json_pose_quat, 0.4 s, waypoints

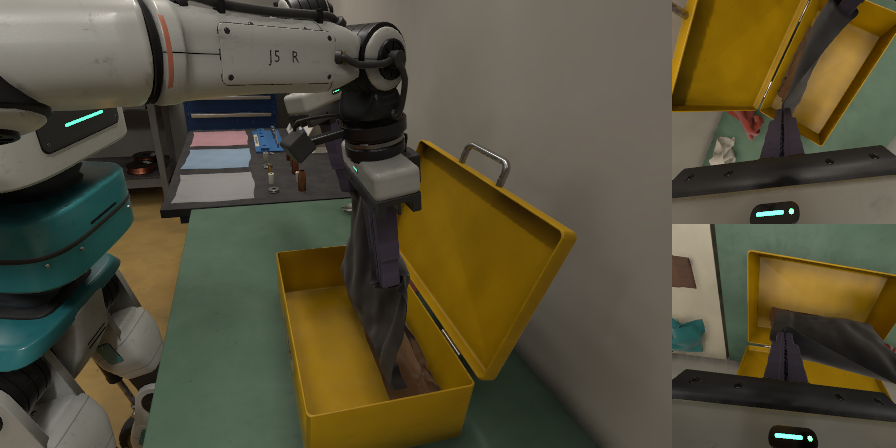R 599 -188 226, 17 3 -98, -22 98 0, 2. L 555 16 269, 29 -2 -96, -65 -74 -18, 2. Base. Camera 521 -600 511, 2 89 -46, 100 -1 3
{"right": {"position": [0.599, -0.188, 0.226], "rotation": [0.088, -0.111, 0.990, 0.008], "gripper": 0.002}, "left": {"position": [0.555, 0.016, 0.269], "rotation": [0.043, -0.922, 0.358, -0.138], "gripper": 0.002}, "base": [0.000, 0.000, 0.000]}

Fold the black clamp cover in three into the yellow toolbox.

{"right": {"position": [0.573, -0.192, 0.211], "rotation": [0.085, -0.106, 0.991, 0.009], "gripper": 0.000}, "left": {"position": [0.530, 0.011, 0.259], "rotation": [0.046, -0.923, 0.356, -0.141], "gripper": 0.000}, "base": [0.000, 0.000, -0.001]}
